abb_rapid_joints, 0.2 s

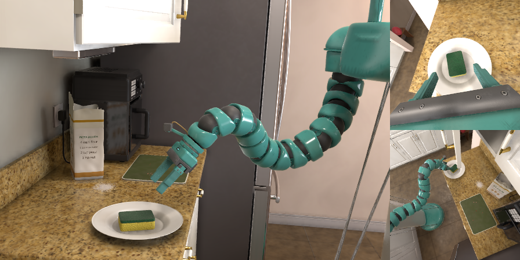R joints -62 16 17 22 11 -34 -156, 653 293 130, 59 28 -75, 42 -91 0, 85. Torso joints 725. Camera 370 1427 545, 16 -96 -22, -98 -17 5
MoveAbsJ [-61.8,16.1,17.2,22.3,10.6,-33.9,-156.0], vmax, fine, tool0;
g_MoveTo 84.8;
Set_torso [725.2];

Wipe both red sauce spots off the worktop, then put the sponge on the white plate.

Stop;
